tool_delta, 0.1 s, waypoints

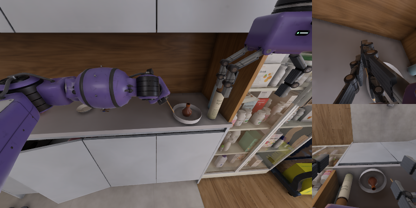R 251 137 252, 0 100 0, -98 0 18, 128. L 32 270 504, 23 52 82, 83 -54 10, 4. Camera 436, 0 56 83, 100 0 0

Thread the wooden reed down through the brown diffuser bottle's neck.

R500500500 L495531498481506518496
